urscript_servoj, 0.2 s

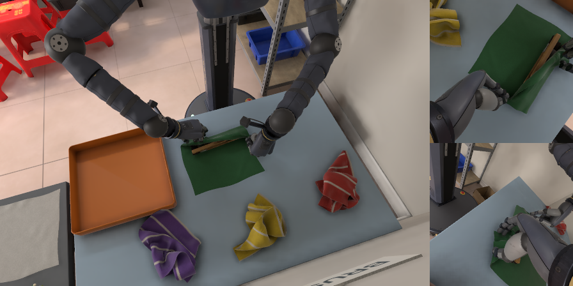R joints 56 62 -97 98 113 -45 -87, 372 -242 20, -1 1 -100, -18 98 1, 36, tips 15 21 125, 23 72 125, 6 73 126, -10 40 66, -21 40 59. L joints 44 6 -62 68 55 -83 33, 451 -44 28, -67 -1 -74, -69 37 62, 0, tips 14 -41 125, 24 -46 124, 7 -49 126, -10 -43 56, -22 -42 51. Torso joints 766. Base. Camera 829 -262 847, -44 10 -89, 28 96 -3
servoj([0.9768, 1.0870, -1.6859, 1.7110, 1.9723, -0.7808, -1.5269]) # right
rq_move(159) # right
set_thumb([0.015, 0.021, 0.125]) # right
set_index([0.023, 0.072, 0.125]) # right
set_middle([0.006, 0.073, 0.126]) # right
set_ring([-0.010, 0.040, 0.066]) # right
set_little([-0.021, 0.040, 0.059]) # right
servoj([0.7764, 0.1045, -1.0871, 1.1818, 0.9552, -1.4426, 0.5782]) # left
rq_move(255) # left
set_thumb([0.014, -0.041, 0.125]) # left
set_index([0.024, -0.046, 0.124]) # left
set_middle([0.007, -0.049, 0.126]) # left
set_ring([-0.010, -0.043, 0.056]) # left
set_little([-0.022, -0.042, 0.051]) # left
set_torso([0.766])
set_base([0.000, 0.000, 0.0000])

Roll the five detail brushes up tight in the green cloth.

servoj([0.9697, 1.0851, -1.6808, 1.7046, 1.9829, -0.7796, -1.5409]) # right
rq_move(161) # right
set_thumb([0.015, 0.022, 0.125]) # right
set_index([0.023, 0.071, 0.125]) # right
set_middle([0.006, 0.072, 0.126]) # right
set_little([-0.022, 0.039, 0.059]) # right
set_thumb([0.016, -0.053, 0.120]) # left
set_index([0.022, -0.042, 0.123]) # left
set_middle([0.006, -0.041, 0.122]) # left
set_base([0.000, 0.000, -0.0002])
